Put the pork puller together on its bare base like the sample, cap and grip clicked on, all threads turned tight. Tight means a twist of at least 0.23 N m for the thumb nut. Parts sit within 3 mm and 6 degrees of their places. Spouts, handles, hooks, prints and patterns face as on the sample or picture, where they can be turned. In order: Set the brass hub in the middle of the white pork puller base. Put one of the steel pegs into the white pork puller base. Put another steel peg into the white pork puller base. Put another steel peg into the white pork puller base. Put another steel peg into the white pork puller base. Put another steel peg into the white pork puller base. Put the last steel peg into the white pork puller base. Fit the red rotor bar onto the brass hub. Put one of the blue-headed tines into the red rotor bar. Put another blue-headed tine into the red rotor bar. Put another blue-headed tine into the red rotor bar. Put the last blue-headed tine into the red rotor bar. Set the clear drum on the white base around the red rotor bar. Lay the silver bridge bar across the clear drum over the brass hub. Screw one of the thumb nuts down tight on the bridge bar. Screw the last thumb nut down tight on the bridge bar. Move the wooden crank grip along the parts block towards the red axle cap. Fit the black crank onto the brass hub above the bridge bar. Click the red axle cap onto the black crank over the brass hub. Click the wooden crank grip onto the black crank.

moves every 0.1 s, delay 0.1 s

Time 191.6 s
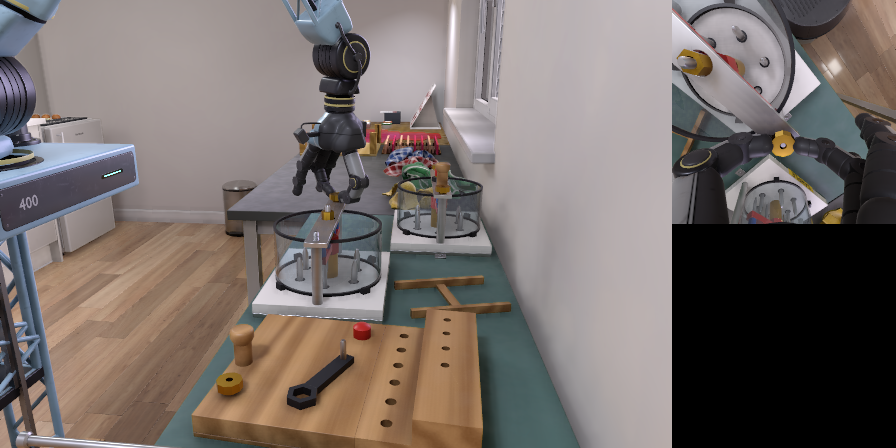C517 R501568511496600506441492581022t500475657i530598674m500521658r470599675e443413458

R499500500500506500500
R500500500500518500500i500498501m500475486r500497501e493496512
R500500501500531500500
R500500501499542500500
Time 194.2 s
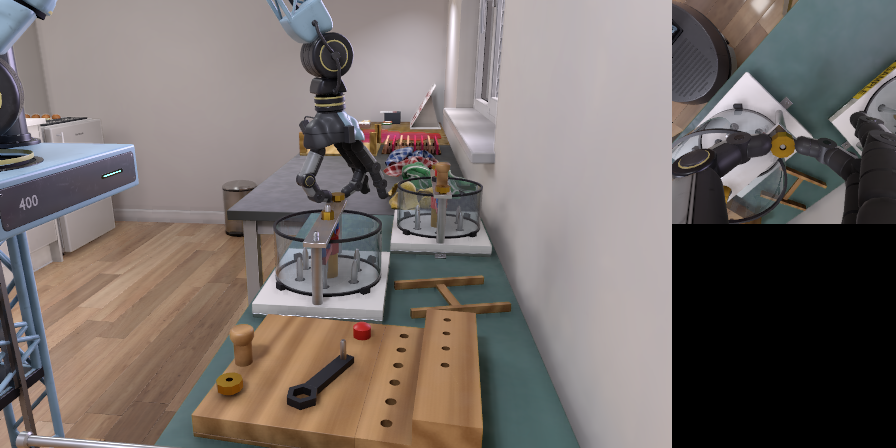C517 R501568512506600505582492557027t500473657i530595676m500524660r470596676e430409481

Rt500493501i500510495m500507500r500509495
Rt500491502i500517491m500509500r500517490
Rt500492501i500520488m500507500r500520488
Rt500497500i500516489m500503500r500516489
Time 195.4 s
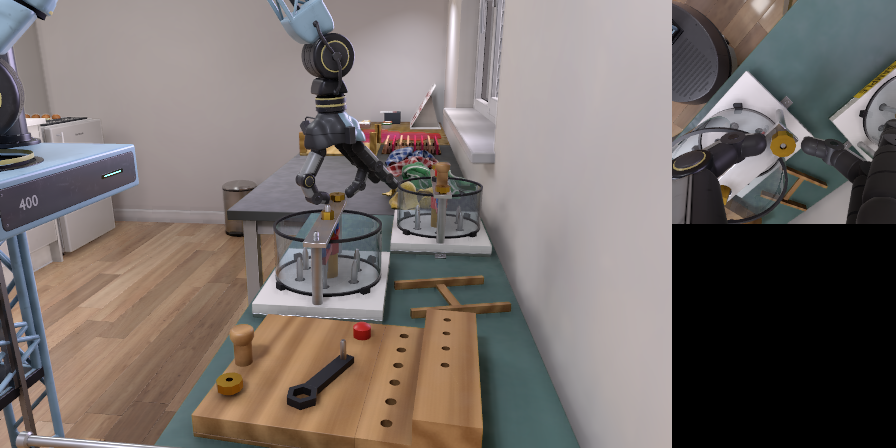C517 R501569511506600505582492557041t500467658i530625657m500531660r470623658e430409480

R500492500
R500487499500501500500
R499485495500504500500
R497486490500509500500
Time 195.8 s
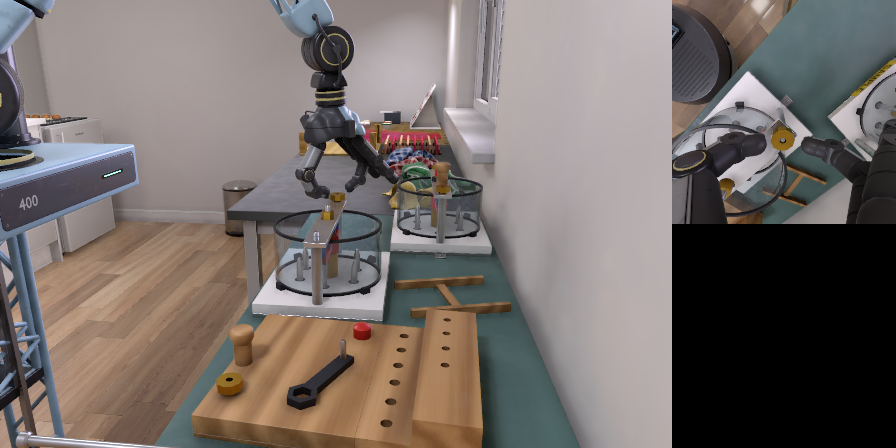C517 R501564511506600505583492555041t500467658i530625657m500531660r470623658e427407479

R493490476500514500500
R490493462499519500500
R486496448500522501500
R484498441500522501500
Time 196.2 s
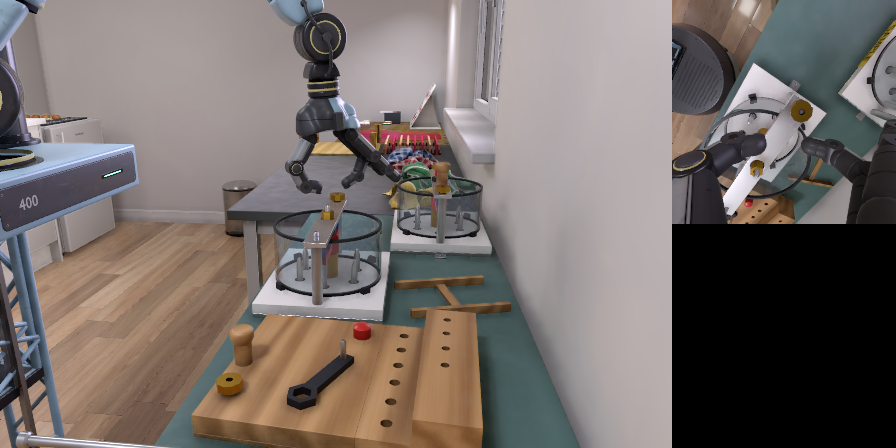C517 R497561495507600503595493530041t500467658i530625657m500531660r470623658e421402474

R483500437499522500500
R483502437499521500500
R483504437500520501500e493495485
R484505437500520501500e496497485
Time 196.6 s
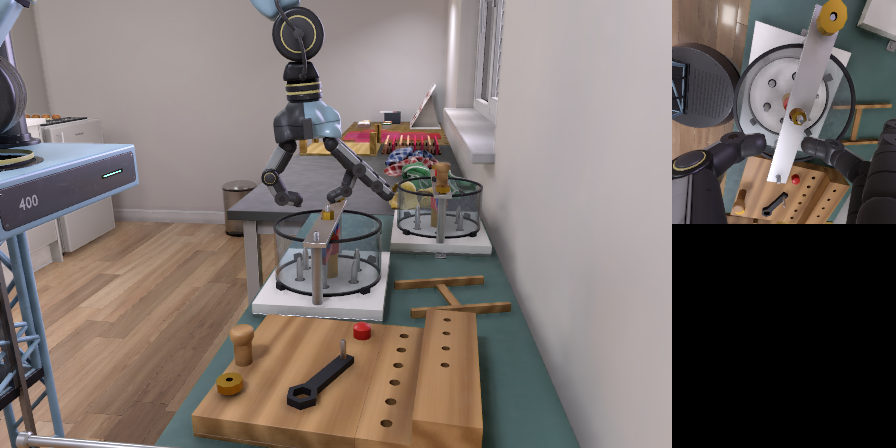C517 R490561467507600501600493498041t500467658i530625657m500531660r470623658e416399466

R483506438499520501500
R484507438499519501500
R484508437499519500500
R483510438499519500500
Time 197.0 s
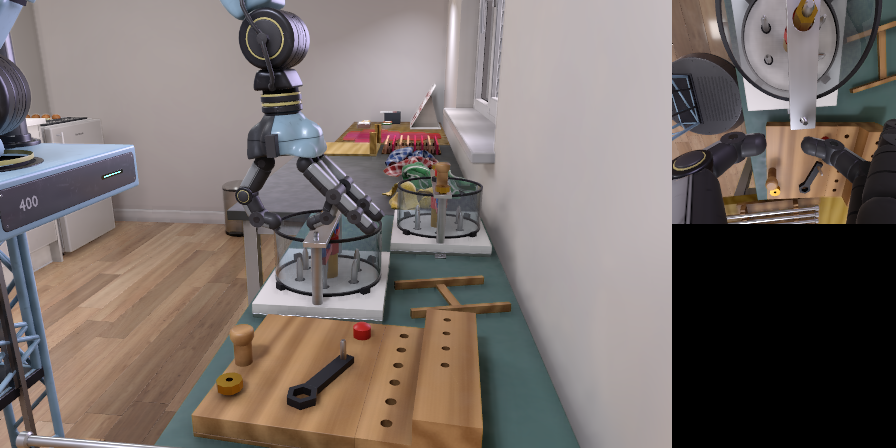C517 R482565440506600499595494469041t500467658i530625657m500531660r470623658e417398457

R484511438499519501500
R484513438499519501500
R485515439499518500500
R484518440499518500500
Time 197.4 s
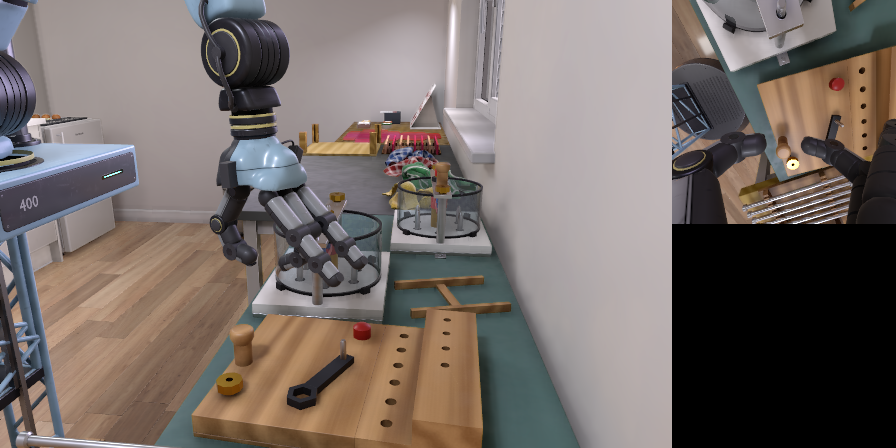C517 R475570412505600497582494443041t500467658i530625657m500531660r470623658e423401446

R485522444499518500500
R487525450500517500500
R490526461500512500500
R493525473499507500500
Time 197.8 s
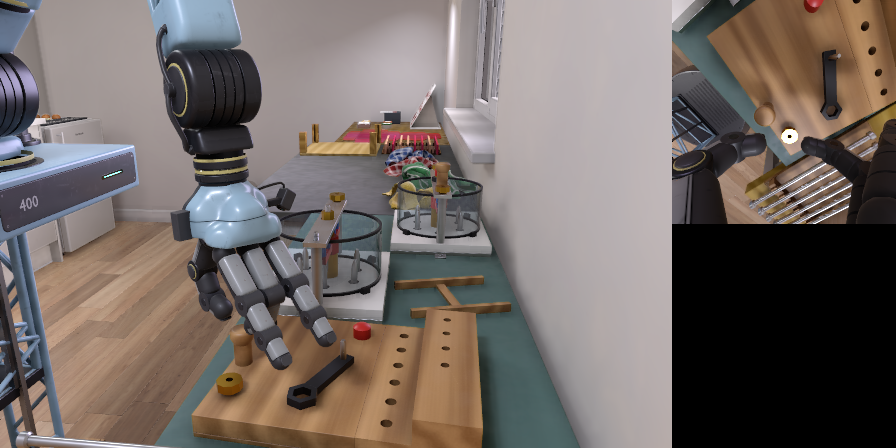C517 R469581391504600497566495425041t500467658i530625657m500531660r470623658e432407430

R496520486
R498514496499501500500
R499506499
R500502500
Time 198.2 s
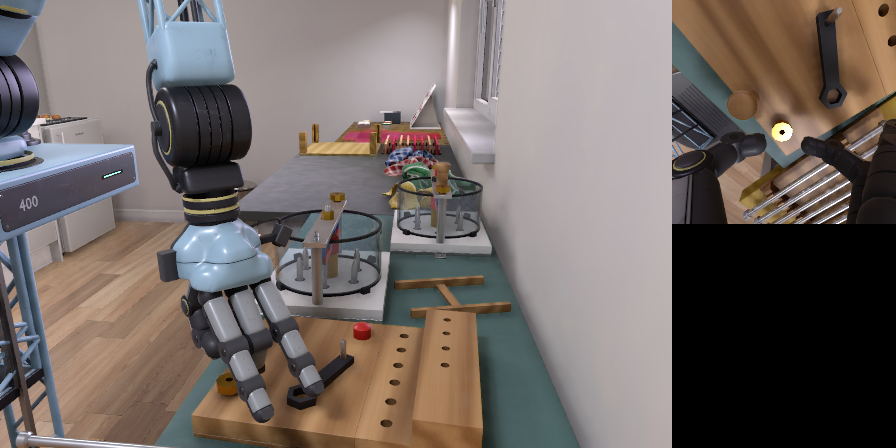C517 R468587387504600496563494423041t500467658i530625657m500531660r470623658e437411425

hold
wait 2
R500504500
R500509500t500502500m500499500
R501514500t500505500m500495500
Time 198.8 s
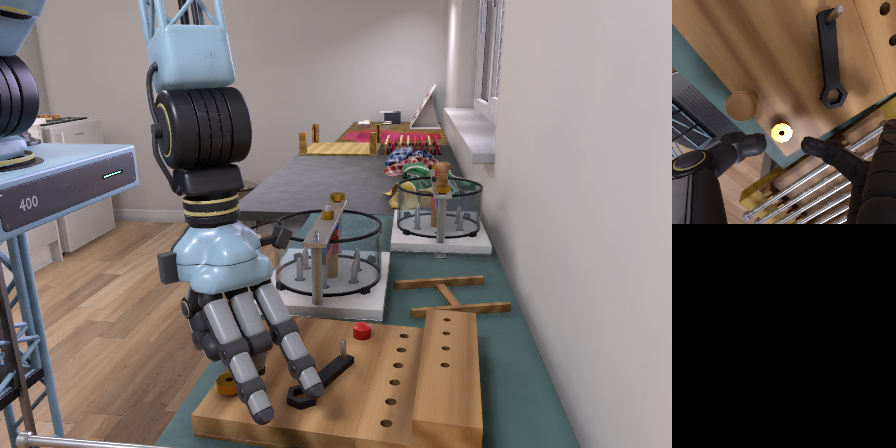C517 R468589387504600495563494423041t500467658i530625657m500531660r470623658e438413423

R501516500t500505500
R500514500t500505500m500495500
R500510499m500495500
Rt500503500m500496500
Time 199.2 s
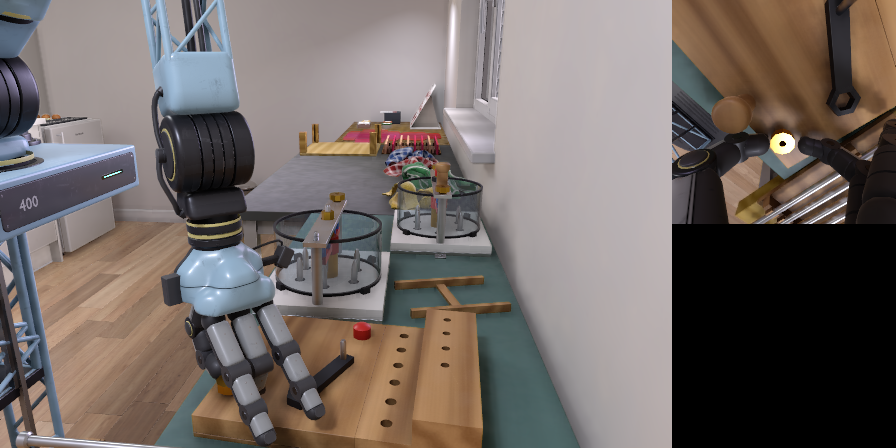C517 R468595386504600495564494423031t500471658i530625657m500526660r470623658e441417419

Rm500496500
Rt500498500m500499500
Rt500501499i500498501m500495498r500499500
R500501500t500505497i500495505m500490495r500496504
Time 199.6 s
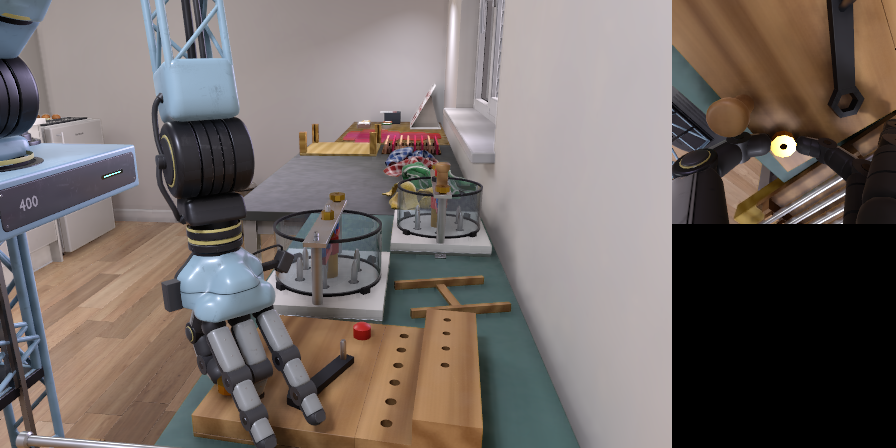C517 R468595387504600495564494423028t500472658i530624658m500523660r470623659e441417419

Rt500508496i500492507m500487493r500492506
Rt500507497i500492506m500489495r500492506
Rt500509497i500492506m500488495r500492506
R500498500i500492506r500492505
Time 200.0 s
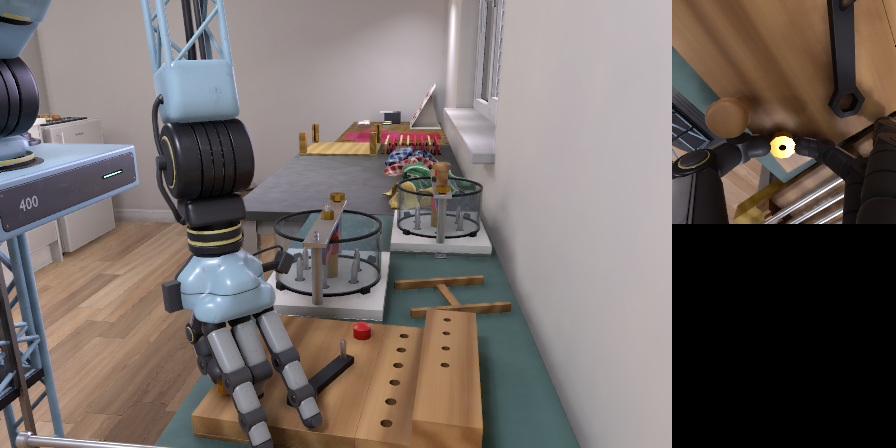C517 R468596387504600495564494423024t500473657i530614665m500521658r470614665e442417419

R500493500i500492505m500487495r500492505
R500486501500498500500i500492505r500492505
R501476505500492500500i500493505r500492505
R504467511500484500500i500492504r500492505
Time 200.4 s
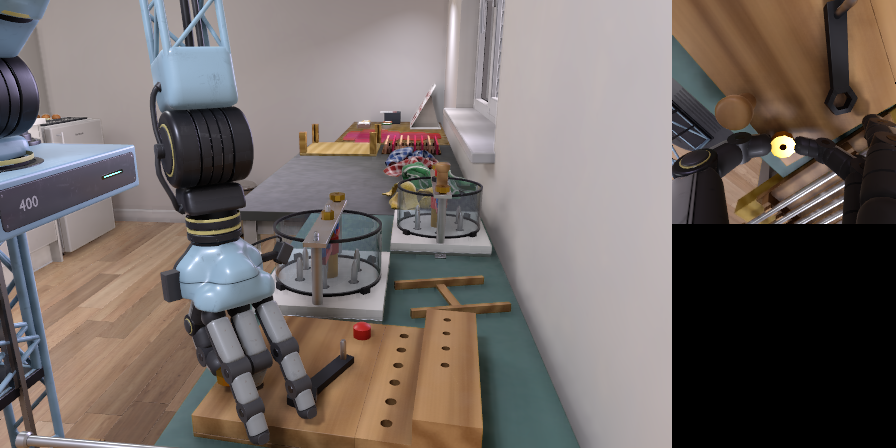C517 R469590387504600495568494427024t500474657i530606671m500521659r470605672e437413423

R508462524500475500500
R513461537500468500500i500499500e471475533
R518464547500464500500i500497501r500499500e472479532
R520469552500463501500i500495502
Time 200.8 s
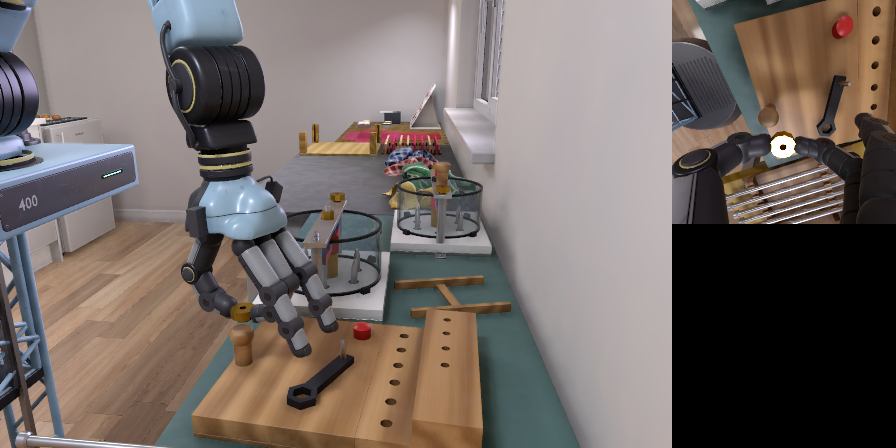C517 R474573403507600498593493464024t500474657i530601673m500521659r470599675e425402436

R521474554500462501500i500495502
R522479556501462500500i500496502r500498501
R521484554501465500500
R519488549501469500500
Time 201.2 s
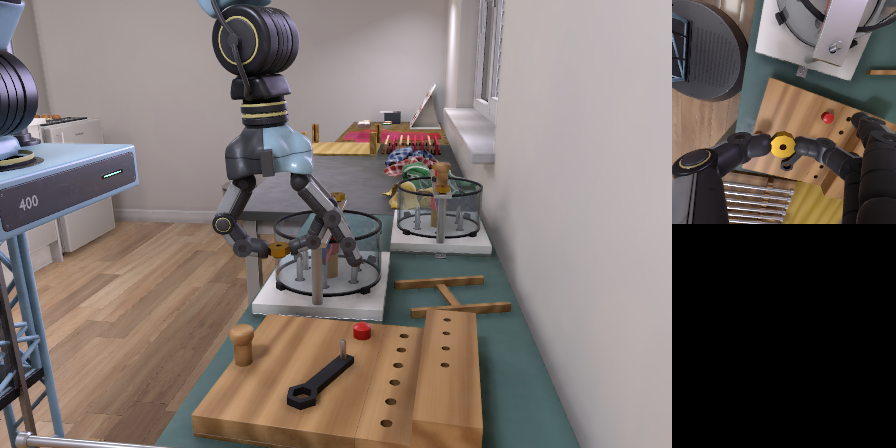C517 R483563426506600501598494519024t500474657i530595676m500521659r470598675e417398444

R516492542501473500500
R514495535501477500500
R511498529501481500500
R510500525501484500500
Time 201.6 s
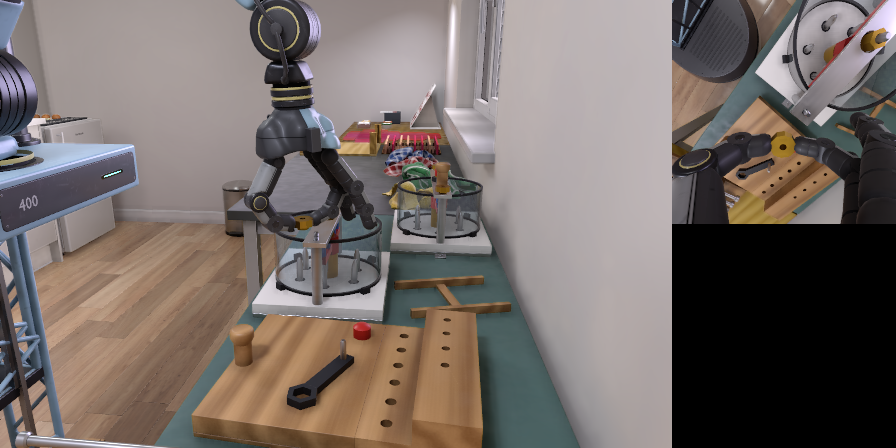C517 R489561443505600503584494553024t500474657i530595676m500521659r470597676e418398446

R508502520501486500500
R507504516501489500500
R504507511
R502509505500499500500
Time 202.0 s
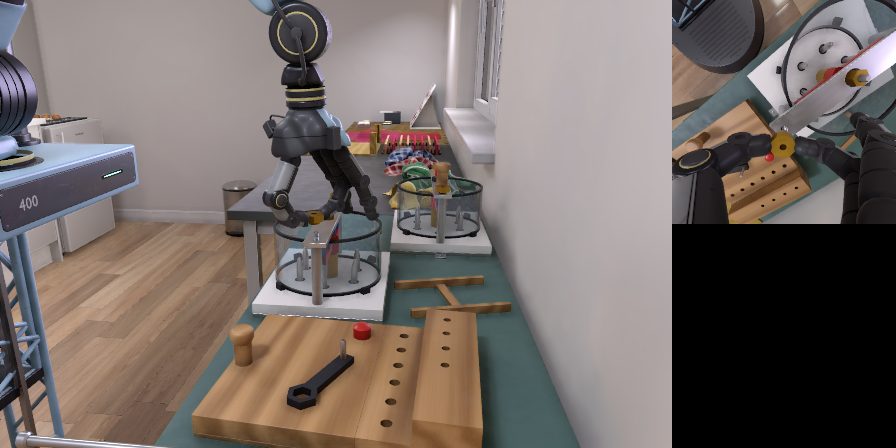C517 R492563450504600504575494566024t500474657i530595676m500521659r470597676e421400447

R500506501
R500502500
hold
hold
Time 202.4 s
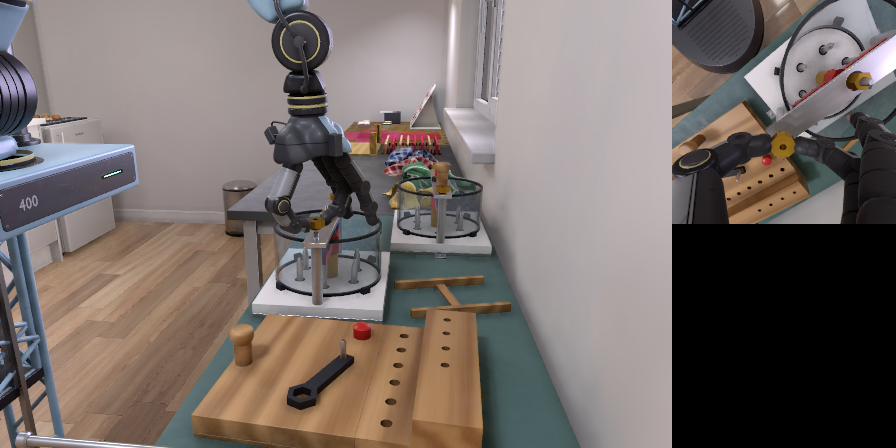C517 R492564451504600504575494566024t500474657i530595676m500521659r470597676e423400447

hold
R500502499499500500500
R501504498498500499500
R501506499
R500507499
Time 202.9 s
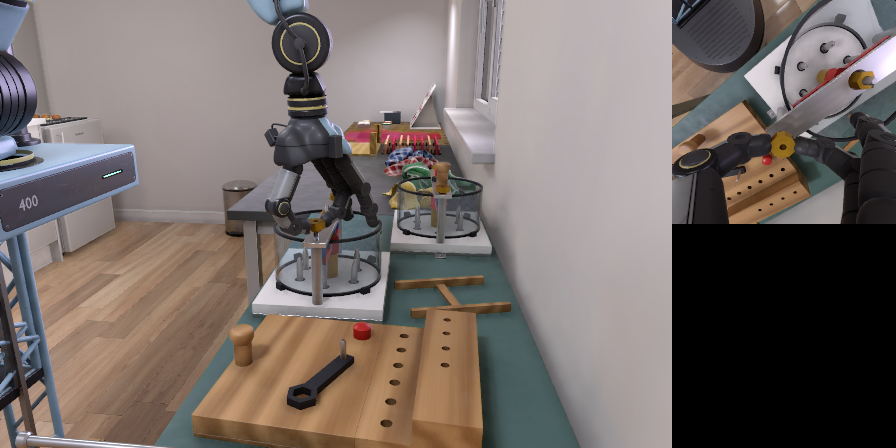C517 R493566450505600503575495566024t500474657i530595676m500521659r470597676e424401448

R500507499
R500506500
R500503500
hold
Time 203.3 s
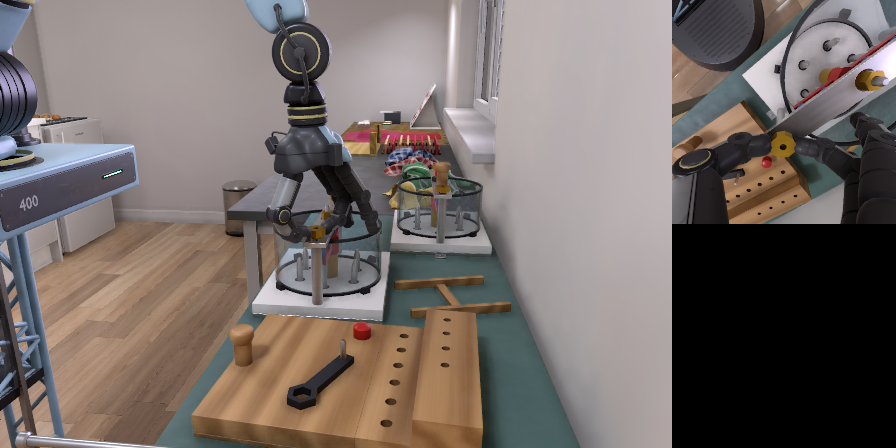C517 R493568450505600502575495566024t500474657i530595676m500521659r470597676e426402448

hold
R500501499500513501500t500510496m500483493r500499500
R501502499500527501500t500511496m500482492
R501502499500538500500r500499500
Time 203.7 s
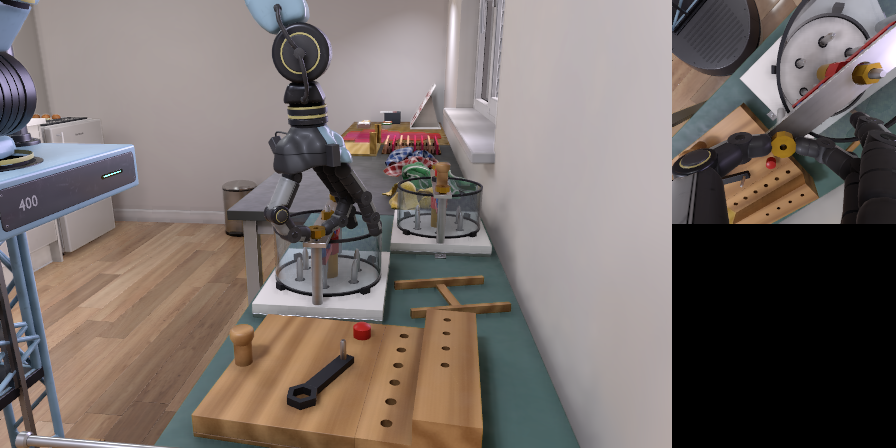C517 R493568450505600501586495551023t500474657i530595676m500521659r470596676e426402451

R501501499500544500500r500499500
R501502498500547500500
R500502498500548500500e502504528
R500502498500548500500
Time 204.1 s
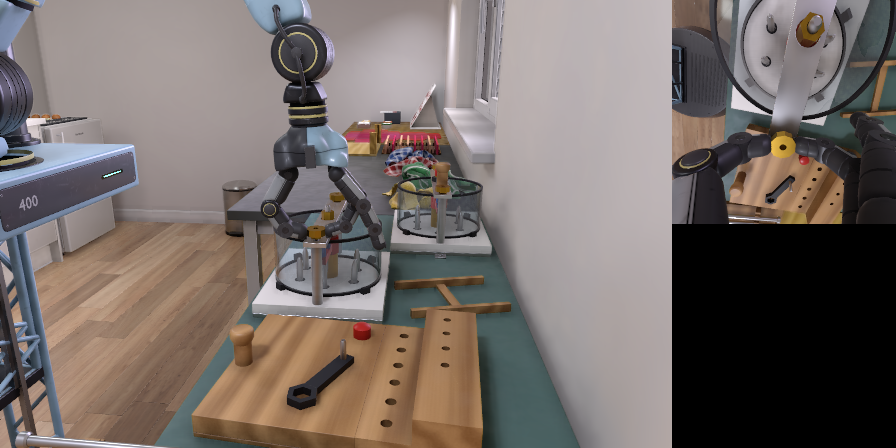C517 R493568450505600498599495484023t500474657i530595676m500521659r470595676e426403461

R500502498500549501500
R500502498500550500500
R500502498500550500500
R500502497500549500500
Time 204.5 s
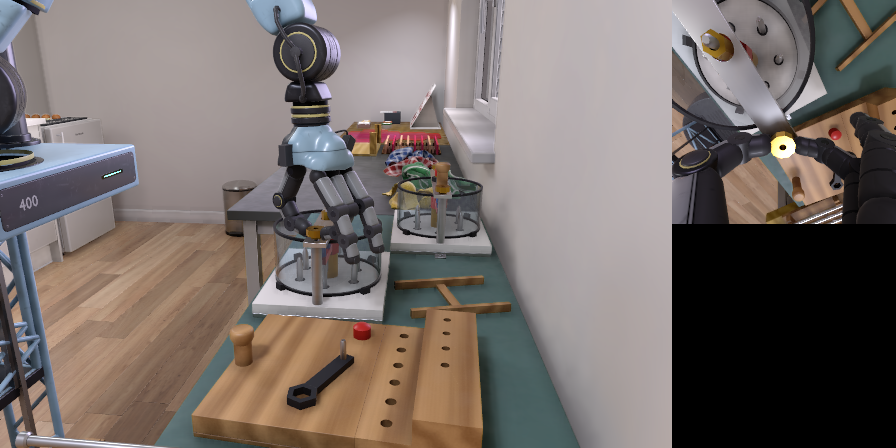C517 R493568450502600496562496422023t500474657i530595676m500521659r470595676e427405472

R500502497500550501500
R499502497500551501500
R499502497500552500500t500506497m500491496
R499502497499552500500t500501500m500499500
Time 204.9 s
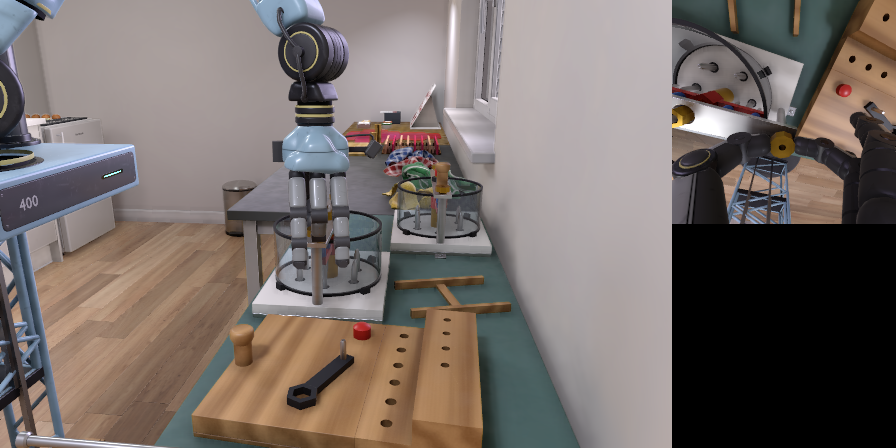C517 R492568449499600496490496401023t500473657i530595676m500520659r470595676e428409483

R499502498499552501500t500499500m500501500e506515530
R499503498500552501500
R499502498500551500500m500501500
R499502499500544500500t500499500m500501500
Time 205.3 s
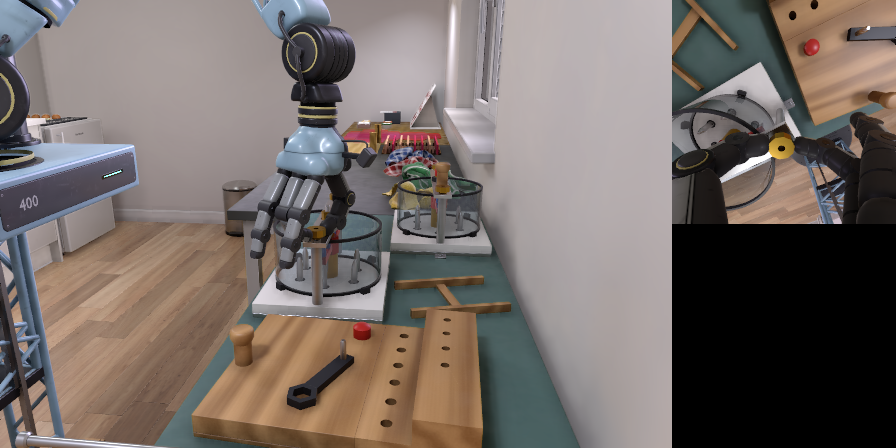C517 R492568449496600499423496436027t500471657i530595676m500521659r470595676e430414494

R499501499500531500500t500496500m500505500
R499501499500505500500t500494501i500515492m500508501r500514493
R499500499500480500500t500493502i500519489r500520489e499497495
R500499499500462500500t500496501i500519489r500522486
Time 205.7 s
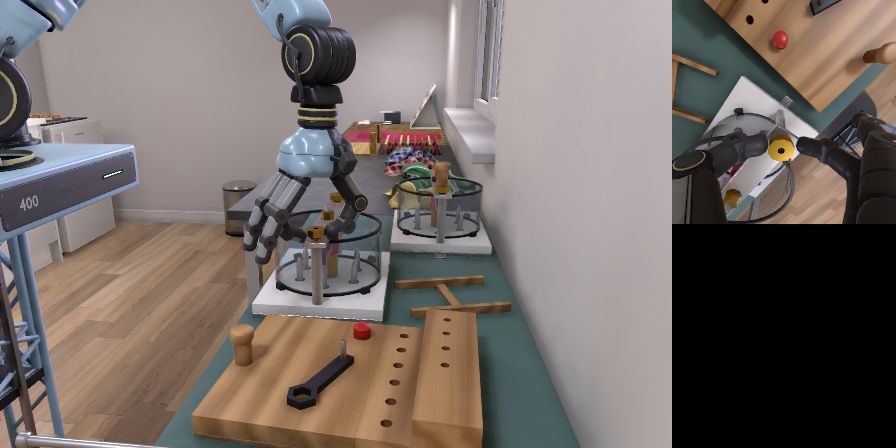C517 R492569449496600499417496445037t500467657i530605671m500528660r470605671e430415496

R501499500499453500500t500499501i500516489r500516489
R501499500499449500500i500512491m500501500r500511491
R501499501500449500500i500508493r500507494
R501500501500449500500t500501500
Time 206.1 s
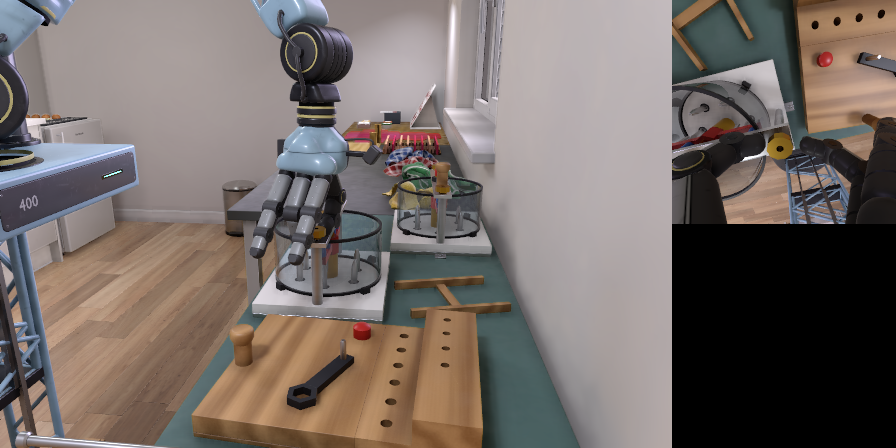C517 R492568449498600495477495403040t500466658i530622659m500530660r470622659e428410487

R501499500500449500500t500502500i500503497r500503498
R500499500500450499500i500504496
R500499501500451499500
R500499501500451499500
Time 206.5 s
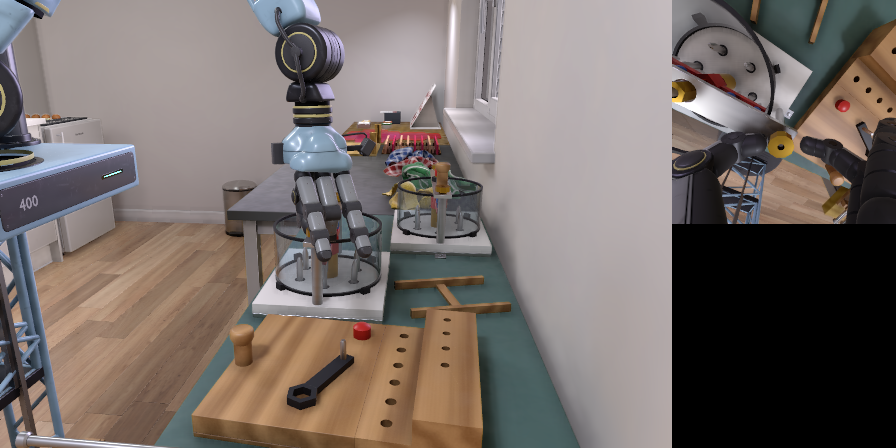C517 R493568449503600495551494414039t500467658i530621660m500530660r470625657e426405475

R500500501500452500500
R500500500500453500500
R501499500501454499500
R500499501501455499500
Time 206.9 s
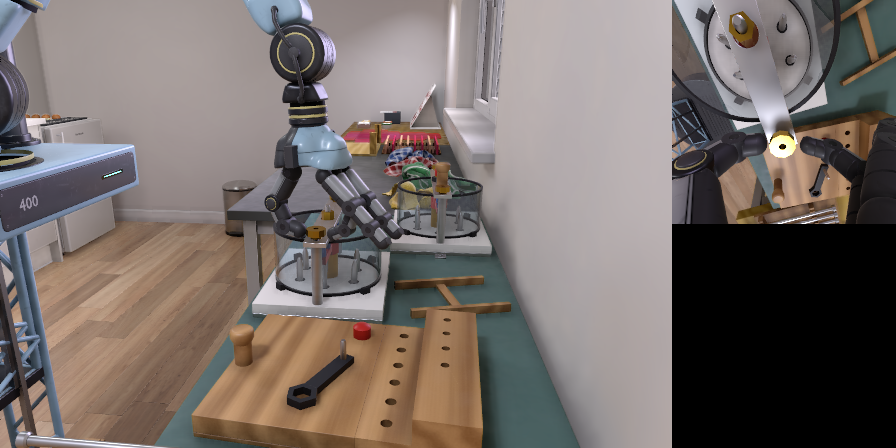C517 R493568450506600498595493470039t500468658i530621660m500530660r470625657e426403462

R499500500500456500500t500503500i500503497m500498500
R500500501500456500500t500506500m500494500e500499477
R500500501501456500500t500509500m500491500
R499499500501459500500t500511500i500504496m500490500
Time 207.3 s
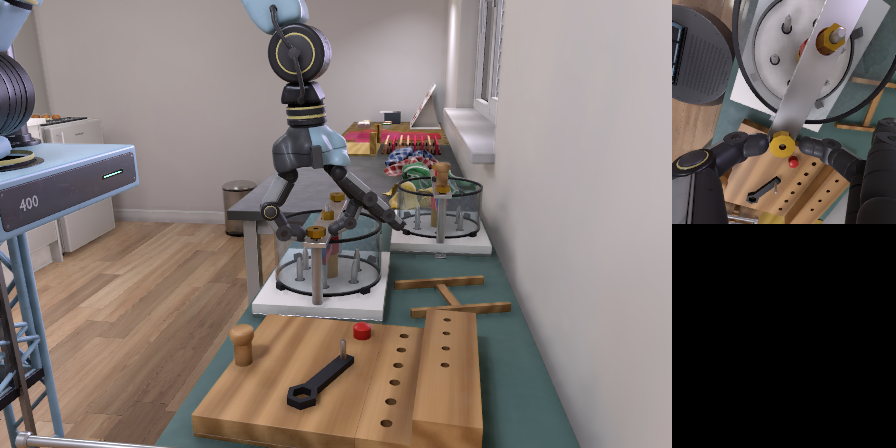C517 R493568450506600502593493537030t500472658i530620661m500525660r470625657e425402452

R500499499501466499500t500500499i500504497m500499499r500499501
R501500500501488499500t500502497i500501499m500494496r500496503
R501501500501514500500t500506494i500497502m500487491r500493506
R501500500500532501500t500508495i500492506m500485491r500492506
